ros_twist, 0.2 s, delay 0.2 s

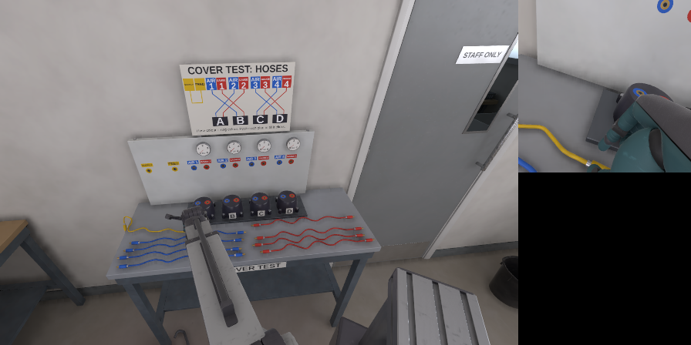R 588 -402 906, 34 15 -93, 42 -91 1, 5, tips 15 30 122, 16 65 123, 6 36 87, -9 32 78, -18 32 71. Base. Head -64 35. Camera -8 91 1696, 35 -74 -58, -90 -43 0

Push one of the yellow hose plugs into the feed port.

twist: {linear: {x: 0.000, y: 0.000, z: 0.000}, angular: {x: 0.00, y: 0.00, z: 0.00}}
gripper: {position: 0.005}
thumb: {thumb_x: 0.000, thumb_y: 0.000, thumb_z: 0.000}
index: {index_x: 0.000, index_y: 0.000, index_z: 0.000}
middle: {middle_x: 0.000, middle_y: 0.000, middle_z: 0.000}
ring: {ring_x: 0.000, ring_y: 0.000, ring_z: 0.000}
little: {little_x: 0.000, little_y: 0.000, little_z: 0.000}
cmd_vel: {linear: {x: 0.000, y: 0.000}, angular: {z: 0.00}}
head: {pan: 0.00, tilt: 0.00}
